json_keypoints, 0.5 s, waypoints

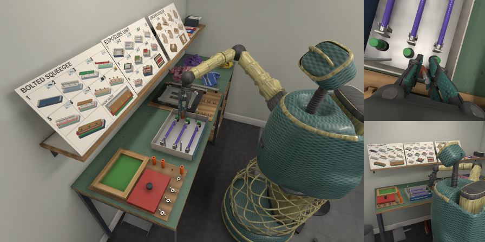R 663 -285 82, 10 33 -94, 96 -27 0, 18. Camera 602 747 937, 4 -74 -68, -100 -8 2
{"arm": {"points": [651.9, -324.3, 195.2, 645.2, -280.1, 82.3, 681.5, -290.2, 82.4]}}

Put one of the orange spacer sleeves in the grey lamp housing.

{"arm": {"points": [651.9, -324.6, 194.9, 639.7, -279.1, 81.9, 686.9, -292.2, 82.1]}}
